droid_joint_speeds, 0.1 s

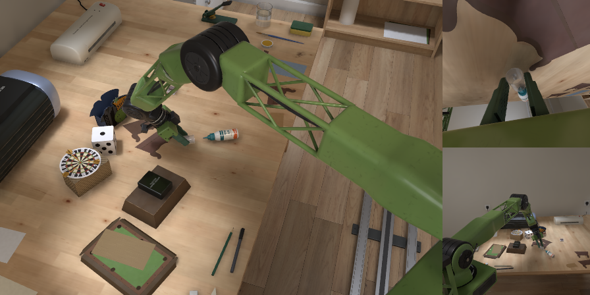R joints -6 82 60 -32 64 145, 1002 -9 20, -27 -50 -82, 88 -47 0, 30. Torso joints 864. Camera 109 617 1146, 51 -45 -73, -65 -76 1

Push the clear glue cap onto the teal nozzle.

[0.08, -0.05, 0.22, -0.09, -0.17, 0.05, 1.00, 0.000]
